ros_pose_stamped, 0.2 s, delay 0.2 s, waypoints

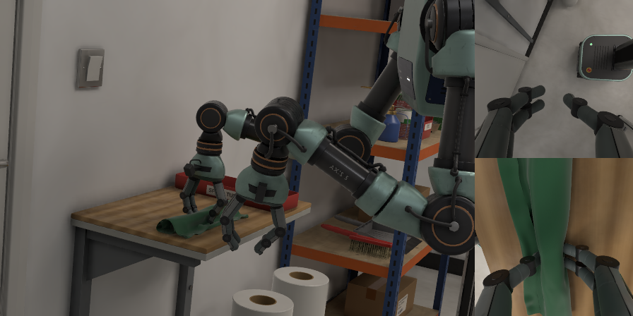R 516 -235 877, 0 0 -100, 91 -42 0, 26, tips 0 -23 145, 12 20 147, -12 20 147. L 382 210 957, 14 -22 -97, -99 -1 -14, 26, tips 0 22 145, 12 -21 147, -12 -21 146. Base. Camera 319 1548 1355, 7 -98 -18, -99 -9 11
right_pose: {position: {x: 0.5159, y: -0.2352, z: 0.8770}, orientation: {x: -0.842, y: -0.539, z: -0.002, w: 0.001}}
right_gripper: {position: 0.0259}
right_thumb: {thumb_x: 0.0000, thumb_y: -0.0227, thumb_z: 0.1450}
right_index: {index_x: 0.0115, index_y: 0.0201, index_z: 0.1468}
right_middle: {middle_x: -0.0115, middle_y: 0.0205, middle_z: 0.1468}
left_pose: {position: {x: 0.3822, y: 0.2102, z: 0.9575}, orientation: {x: 0.698, y: -0.705, z: 0.126, w: 0.027}}
left_gripper: {position: 0.0260}
left_thumb: {thumb_x: 0.0000, thumb_y: 0.0222, thumb_z: 0.1454}
left_index: {index_x: 0.0115, index_y: -0.0207, index_z: 0.1465}
left_middle: {middle_x: -0.0115, middle_y: -0.0210, middle_z: 0.1465}
base: {forward: 0.0000, left: 0.0000, turn_left: 0.000}

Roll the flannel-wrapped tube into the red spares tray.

right_pose: {position: {x: 0.5154, y: -0.2355, z: 0.8746}, orientation: {x: -0.842, y: -0.539, z: -0.002, w: 0.001}}
right_gripper: {position: 0.0076}
right_thumb: {thumb_x: 0.0000, thumb_y: -0.0193, thumb_z: 0.1455}
right_index: {index_x: 0.0115, index_y: 0.0119, index_z: 0.1467}
right_middle: {middle_x: -0.0115, middle_y: 0.0126, middle_z: 0.1465}
left_pose: {position: {x: 0.3827, y: 0.2095, z: 0.9574}, orientation: {x: 0.697, y: -0.705, z: 0.127, w: 0.027}}
left_gripper: {position: 0.0251}
left_thumb: {thumb_x: 0.0000, thumb_y: 0.0217, thumb_z: 0.1454}
left_index: {index_x: 0.0115, index_y: -0.0208, index_z: 0.1465}
left_middle: {middle_x: -0.0115, middle_y: -0.0211, middle_z: 0.1464}
base: {forward: -0.0005, left: 0.0002, turn_left: 0.000}
